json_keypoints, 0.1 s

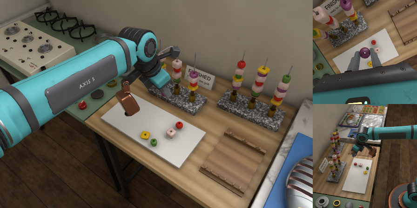R 602 -55 187, 33 -14 -94, -38 -93 0, 30. Camera 120 -371 737, 55 41 -73, 54 -84 -6
{"arm": {"points": [563.3, -38.7, 299.0, 611.8, -31.8, 186.6, 593.0, -78.2, 186.8]}}

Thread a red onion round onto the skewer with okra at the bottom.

{"arm": {"points": [609.0, -8.4, 358.5, 657.8, 0.2, 246.6, 641.7, -45.5, 246.5]}}
